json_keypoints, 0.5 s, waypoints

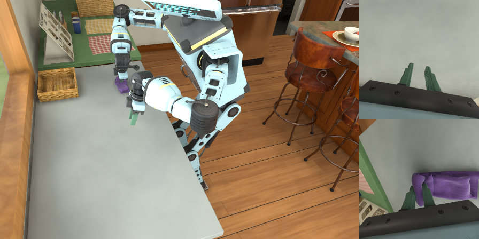R 422 -245 834, 2 -49 -87, -6 87 -49, 18. L 454 265 940, 26 -1 -97, 3 100 0, 30. Base. Camera 596 1180 1741, -28 -70 -65, -94 33 5
{"right": {"points": [419.4, -186.4, 939.0, 423.4, -261.7, 843.8, 421.3, -228.6, 825.1]}, "left": {"points": [422.9, 266.2, 1056.2, 454.4, 290.3, 940.2, 453.0, 240.3, 940.3]}, "base": [0.0, 0.0, 0.000]}

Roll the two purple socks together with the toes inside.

{"right": {"points": [420.0, -183.9, 937.2, 423.2, -250.1, 836.3, 421.7, -227.5, 824.6]}, "left": {"points": [421.7, 265.5, 1056.2, 454.6, 289.8, 940.6, 453.3, 239.9, 940.5]}, "base": [0.2, 0.1, 0.000]}
